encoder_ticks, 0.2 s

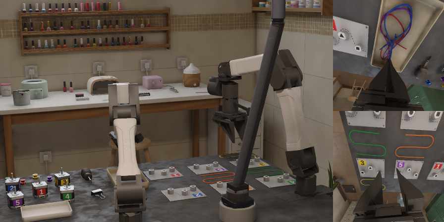R joints 10 16 87 78 90 4, 354 -244 919, -1 0 -100, -10 99 0, 40. L joints 20 50 47 78 90 14, 480 132 858, 8 -3 -100, 10 99 -2, 2. Camera -1192 821 1405, 87 -44 -20, -45 -89 -2
2163,2229,3037,2931,3073,2097,40,2281,2619,2578,2938,3073,2213,2

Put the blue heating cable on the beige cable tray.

2163,2229,3037,2931,3073,2097,40,2278,2694,2479,2965,3073,2174,1
